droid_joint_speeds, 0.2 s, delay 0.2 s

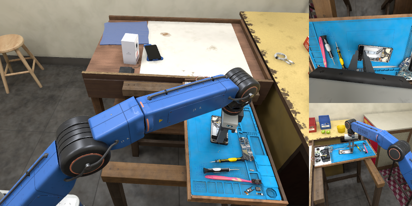R joints -27 42 49 0 89 38, 1075 350 755, 0 0 -100, 19 98 0, 17. Camera 840 -173 1470, -4 70 -72, 100 6 0

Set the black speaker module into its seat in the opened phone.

[0.00, 0.00, 0.00, 0.00, 0.00, 0.00, 0.88]
